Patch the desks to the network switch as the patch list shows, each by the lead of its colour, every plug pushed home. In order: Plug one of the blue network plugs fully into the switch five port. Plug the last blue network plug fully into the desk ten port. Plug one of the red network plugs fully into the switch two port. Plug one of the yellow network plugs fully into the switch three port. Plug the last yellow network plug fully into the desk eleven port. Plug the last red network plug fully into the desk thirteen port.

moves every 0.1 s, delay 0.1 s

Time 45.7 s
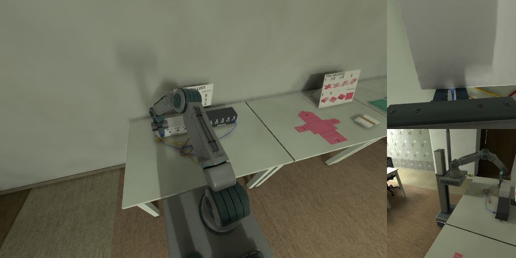C549 R442692400501600495596501527023e493579357

hold
R500501500502500500500
R501502498505500501500
R501503495508501502500
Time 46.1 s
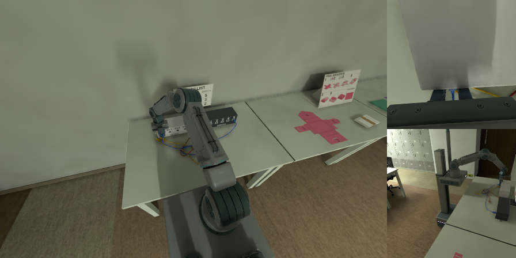C549 R442692400501600497596500526020e493579356

R502503494509501502500
R501502494507501501500
R501501497503500501500
hold
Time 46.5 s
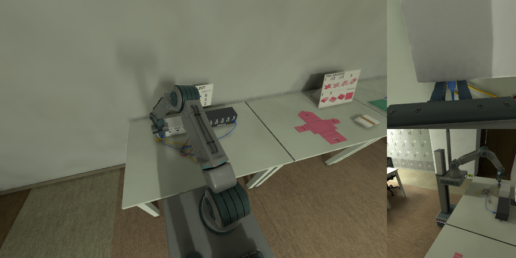C549 R442693399498600508597500525020e491573353

hold
hold
R499500500500500500481
hold
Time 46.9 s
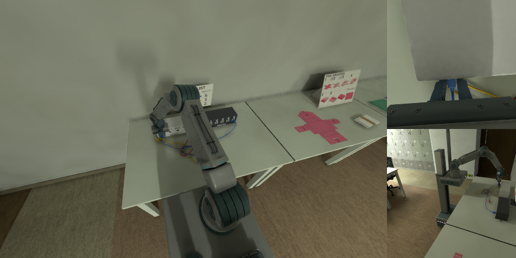C549 R443693398498600508597500525020e491572353

R500500500
hold
R500500502
R498500506
R497500511
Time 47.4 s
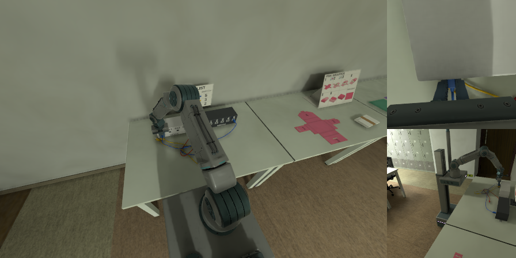C549 R442693398498600508597500525013e491573353

R496500514
hold
R499500504
R500500502
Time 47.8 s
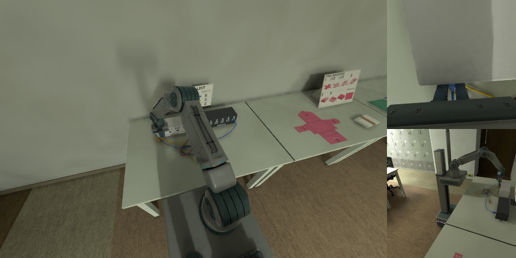C549 R442693401498600507597500526013e490575354

R500500501
hold
hold
R499500501501500500526
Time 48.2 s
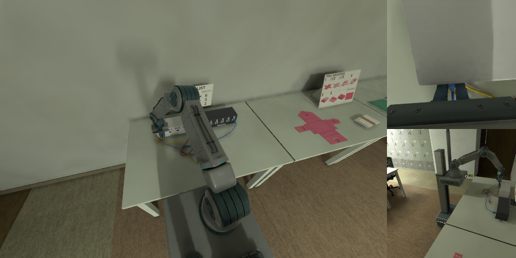C549 R442693400498600508597500526013e491574353

hold
hold
hold
R501496499
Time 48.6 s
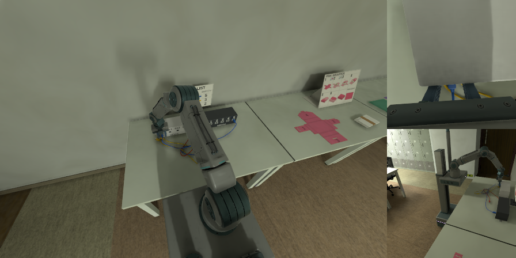C549 R442693400498600509597500526039e490573353

R501487497
R508478493500503500500
R521471487500507500500
R536475483499513500500
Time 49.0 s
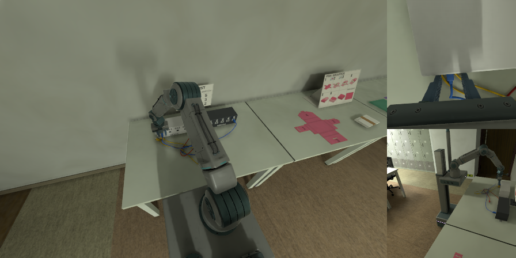C549 R444687398498600509597500523039e492569351

R549486482499518500500
R556496483499521500500e522474488
R559500483500522499500e521477489
R559500483500522499500
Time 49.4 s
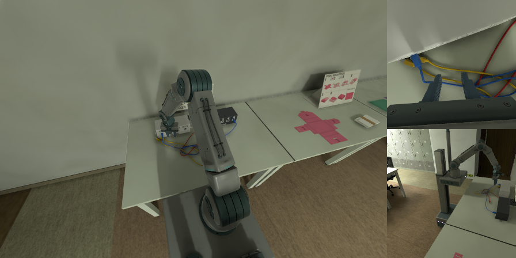C549 R465682390500600509600500496039e500555345

R559499484500522500500
R559499489499523500500
R560499495499524500500
R559499505500524499500
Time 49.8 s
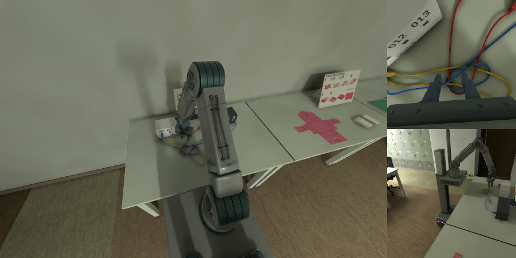C549 R489681385503600508593500464039e508548341

R557499514500525499500
R554499522499525500500
R553499527499524500500
R552499530500524500500
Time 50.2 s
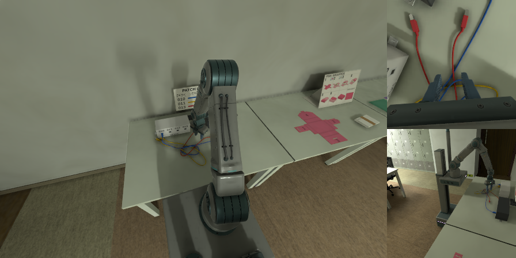C549 R513681391505600506574500433039e519547342

R551500531500524500500e525512511
R546509528500522500500e523518515
R539524523500518500500e517527521
R526532515500513499500e510529521
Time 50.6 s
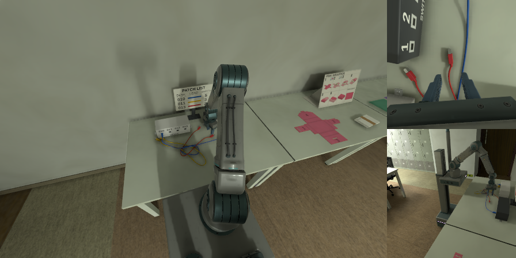C549 R533683403507600504549500413039e529553347

R512529507e504523516
R503519502e500514509
R500508501501500500500e499506504
hold
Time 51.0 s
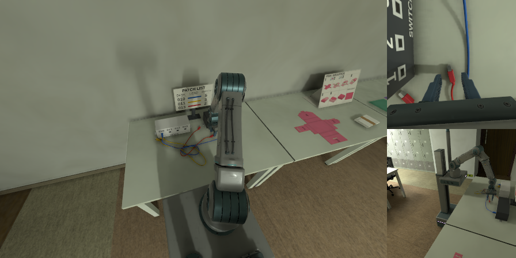C549 R539694406508600503541499409039e532562354

hold
hold
R500504500500497500488
R501508500500495500500
R501512501500493500500
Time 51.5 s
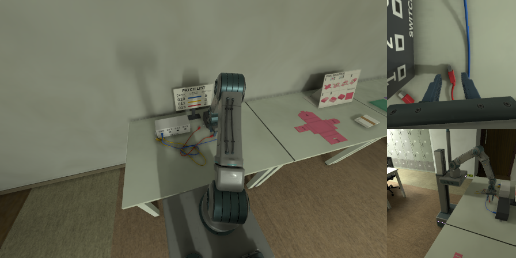C549 R539694406508600504542500409027e532563354

R501513501500492500500
R500512501500492500500
R501510501500494500500
R501506501
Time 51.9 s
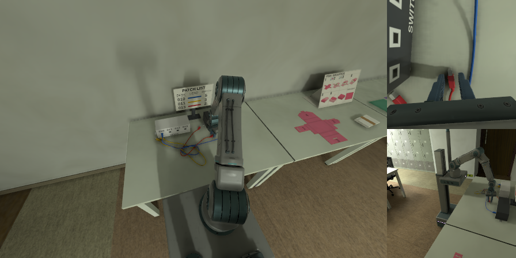C549 R539699406508600504552500415027e533567356

hold
R500500500
hold
R500500500500499500474
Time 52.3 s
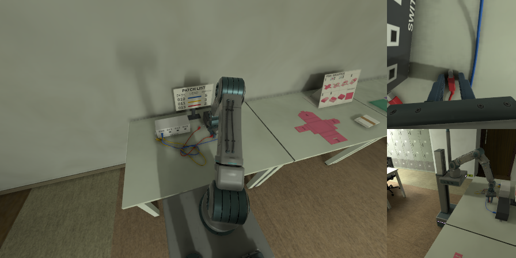C549 R539701406508600504554500416027e534568357

hold
hold
hold
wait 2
R500491498
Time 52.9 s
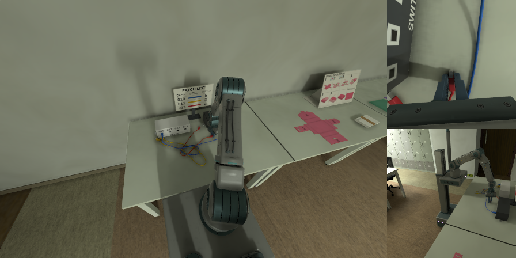C549 R539701406507600504555500416012e534568357

R502480495500501500500
R505464491500503500500
R510456485500507500500
R521467479500518500500
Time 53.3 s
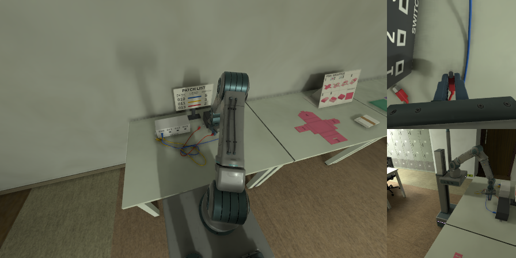C549 R541688403508600504550500414012e535557350

R533487475499529500500
R538502475499534501500
R539506475500535500500
R539506474500536500500
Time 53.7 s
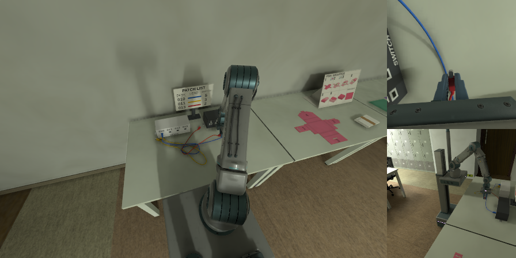C549 R554685393508600501514500401012e537553346

R539507474499536500500
R540507475499536500500e519503498
R539507475500535500500
R539507474500535500500
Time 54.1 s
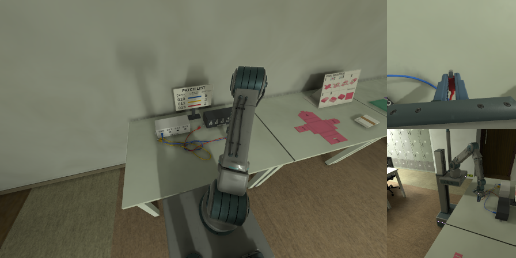C549 R570688383508600496462500408012e543553346

R538507474500535500500
R537507473500535500500
R536507471500535500500
R531508466500533500500
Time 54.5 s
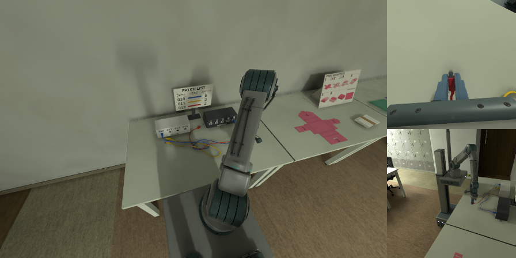C549 R588691370504600493417500444012e554556344

R525509461499530500500
R517510455499526500500
R511510452500522500500
R504510450500518499500
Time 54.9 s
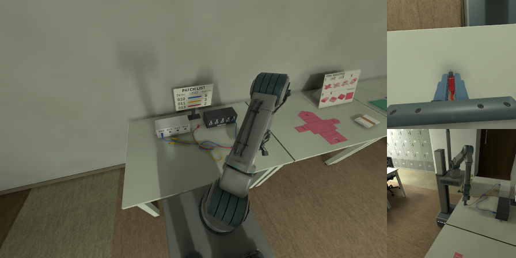C549 R595695354501600492403499476012e561557342

R499510450500514500500
R496510455500509500500
R497508460500505500500
R497506469
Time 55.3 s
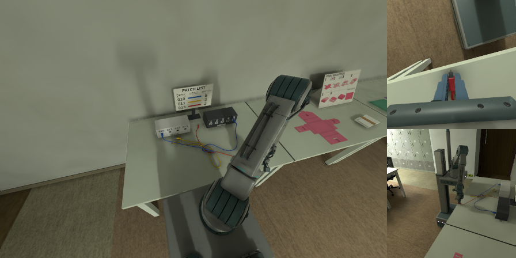C549 R594699334500600492400500493012e571556334

R498504478500501500500
R499502488
hold
hold
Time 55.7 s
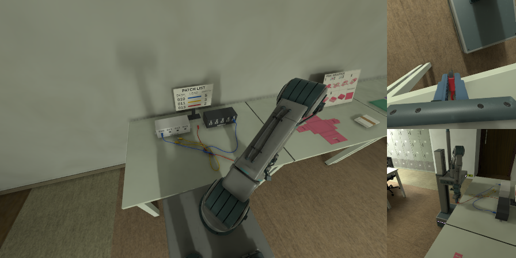C549 R594701326500600492400500495012e578556329

hold
R501500500
hold
R501500500
R501500500
hold
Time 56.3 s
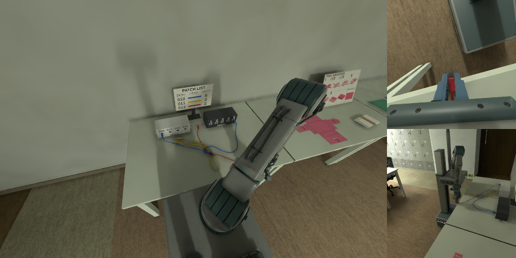C549 R594701326500600492400500495012e578556329

hold
hold
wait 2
R497499499500496500500
R493499498500491500500
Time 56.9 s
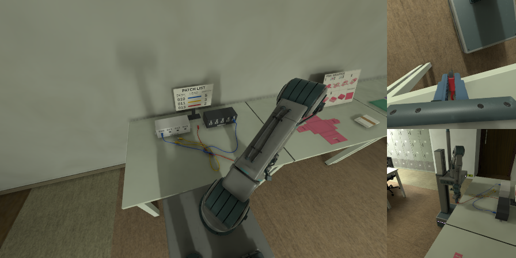C549 R594701326500600492400500494012e578556329

R490499497500486500500
R487499496500483500500
R486499496500482500500
R486500497500482500500
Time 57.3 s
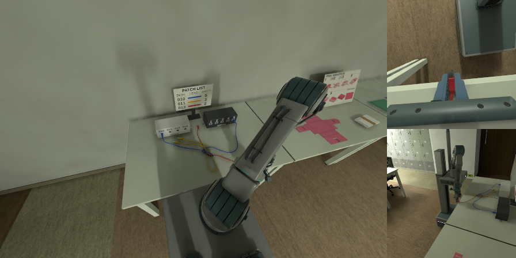C549 R589700325502600492404500473012e577555328

R488501497500485500500
R491502498500488500500
R495501499
R498500500500498500500
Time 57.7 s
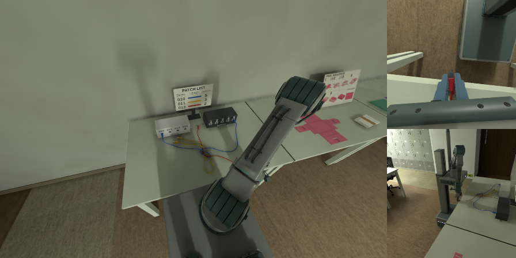C549 R585701324504600493411500454012e576555329

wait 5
R499500500
hold
hold
hold
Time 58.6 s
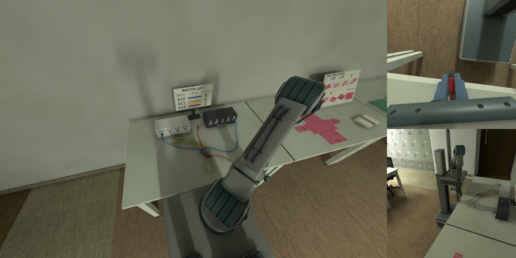C549 R585701324504600493411500454012e576555329

R500498499500500506517
R500497498501500515500
R501499498501502527500e546509457
R500501500501504536500
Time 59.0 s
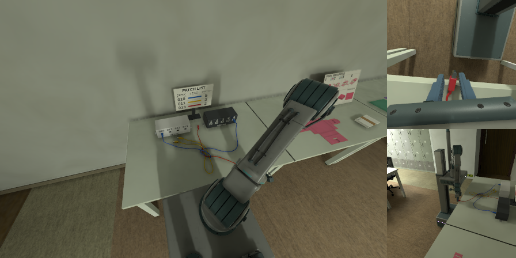C549 R584700323489599493412487454029e581554324

R500501501500507542500e558540455
R499501502499510544500
R499501501495511544500
R499500501491511543500e536572489
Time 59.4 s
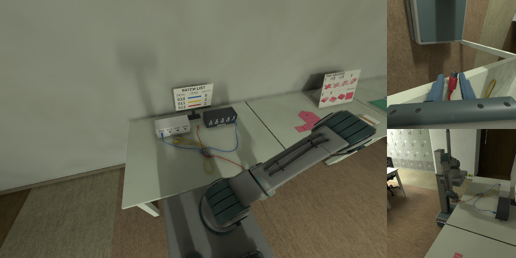C549 R584701324435576497430438465029e603569308

R498500501487509541500
R499500501485507538500
R498500503487504530500
R497500504491502520500
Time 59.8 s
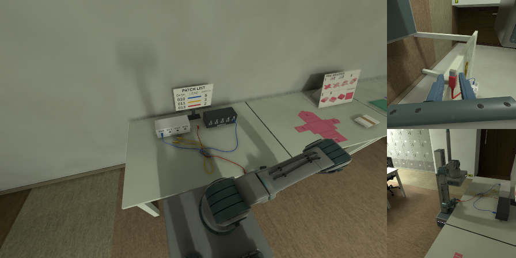C549 R584701324404529497472405486029e614599306

R498500502495500510500
hold
hold
hold
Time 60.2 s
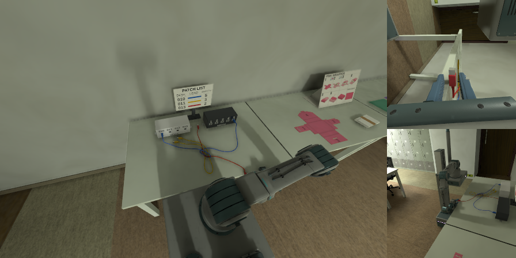C549 R583701325401516496485401492029e615610307

R498500500
R496500500499501499500
R495500499497501499500
R495501499497500499500
R495501500498500499500
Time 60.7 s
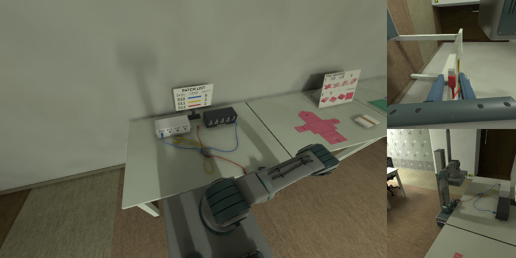C549 R582701325401516497484401494029e614609308

R496500500498500499500
hold
hold
hold
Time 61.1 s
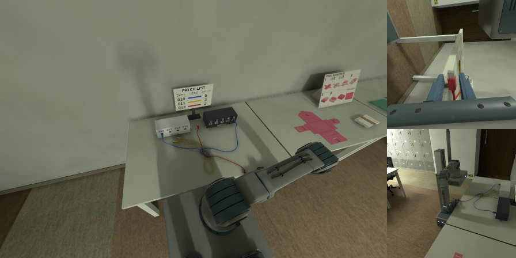C549 R580701325402517496483402497029e614608309

R500500500500500500472
hold
hold
R500502500
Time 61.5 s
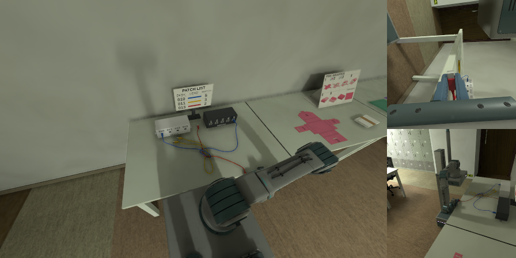C549 R580701325402517496483402497013e614608309

hold
hold
R500500500501500494508e500487497
R500498501502500486500
R500494502504500475500
